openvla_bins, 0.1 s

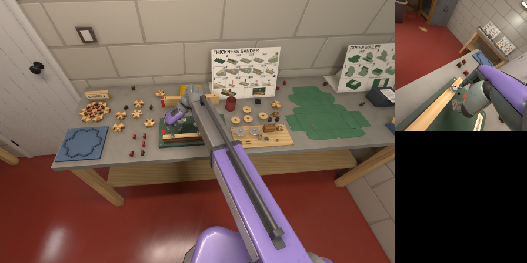R -117 -4 929, -1 61 79, -94 27 -22, 14, tips 15 27 122, 16 76 123, 7 36 87, -9 31 78, -18 32 70. Base. Camera 829, 0 -61 -80

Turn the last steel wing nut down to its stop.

128 128 128 128 128 128 0 128 128 128 128 127 128 128 128 128 128 128 128 128 128 128 128 128 128
